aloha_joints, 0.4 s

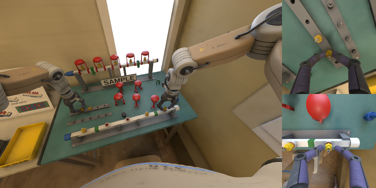R joints 111 20 -126 106 -57 11 -102, 379 -202 110, 0 0 -100, 9 -100 0, 29, tips 0 -23 145, 0 23 146. L joints 89 24 -115 50 -68 15 97, 497 339 41, 0 -1 -100, -92 39 0, 13, tips 0 15 145, 0 -14 146. Torso joints 540. Base. Camera 98 -11 587, 65 -10 -75, -15 -99 0
[1.546, 0.413, -2.016, 0.865, -1.181, 0.268, 1.686, 0.10, 0.000, 0.015, 0.145, 0.000, -0.014, 0.146, 1.943, 0.351, -2.207, 1.853, -1.000, 0.187, -1.785, 0.23, 0.000, -0.023, 0.145, 0.000, 0.023, 0.146, 0.540, 0.000, 0.000, 0.000]

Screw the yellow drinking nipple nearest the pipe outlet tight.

[1.665, 0.504, -1.924, 1.180, -1.298, 0.185, 1.857, 0.00, 0.000, 0.004, 0.141, 0.000, 0.002, 0.139, 1.944, 0.351, -2.207, 1.854, -1.000, 0.187, -1.784, 0.23, 0.000, -0.023, 0.145, 0.000, 0.022, 0.146, 0.540, 0.000, 0.000, 0.000]
